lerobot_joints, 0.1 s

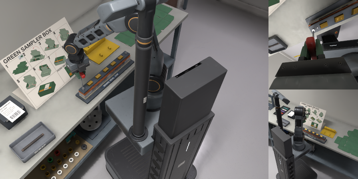R joints -42 7 122 0 51 -139, 323 240 186, -1 -1 -100, 3 -100 1, 17. Torso joints 490. Base. Camera -544 569 1168, 50 -38 -77, -59 -81 2
{"j1.pos": -42.3, "j2.pos": 7.1, "j3.pos": 122.4, "j4.pos": 0.0, "j5.pos": 51.1, "j6.pos": -139.4, "grip.pos": 18, "t1.pos": 489.8, "forward.pos": 0.0, "left.pos": 0.0, "turn_left.pos": 0.0}

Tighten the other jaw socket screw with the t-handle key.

{"j1.pos": -42.4, "j2.pos": 8.2, "j3.pos": 122.8, "j4.pos": 0.1, "j5.pos": 49.8, "j6.pos": -140.4, "grip.pos": 0, "t1.pos": 489.8, "forward.pos": 0.0, "left.pos": 0.0, "turn_left.pos": 0.0}
